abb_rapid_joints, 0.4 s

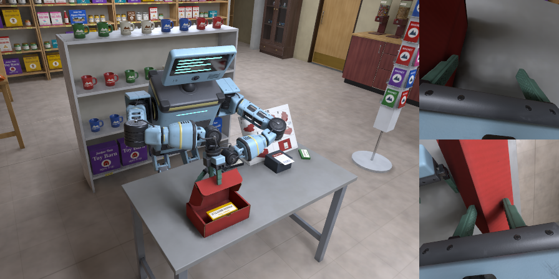R joints 127 20 -95 97 87 -83 -19, 532 -40 214, 21 2 -98, 97 11 21, 50. L joints 101 33 -103 117 61 -32 8, 398 -34 65, 8 -71 -70, -99 -10 0, 109. Torso joints 390. Base. Camera 1467 -546 1014, -78 39 -49, 43 90 4
T_ROB_R: MoveAbsJ [127.4,19.6,-95.4,96.6,86.8,-82.8,-19.0], vmax, fine, tool0;
T_ROB_R: g_MoveTo 49.7;
T_ROB_L: MoveAbsJ [101.3,33.2,-103.1,117.4,60.7,-32.1,8.2], vmax, fine, tool0;
T_ROB_L: g_MoveTo 109.2;
Set_torso [389.7];
Set_base [0.0,0.0,0.0];

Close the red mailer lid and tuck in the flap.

T_ROB_R: MoveAbsJ [123.7,15.0,-96.4,82.6,92.1,-83.7,-29.0], vmax, fine, tool0;
T_ROB_R: g_MoveTo 57.0;
T_ROB_L: MoveAbsJ [101.2,33.3,-103.2,117.2,60.7,-31.9,7.9], vmax, fine, tool0;
T_ROB_L: g_MoveTo 109.7;
Set_base [0.1,0.0,0.0];
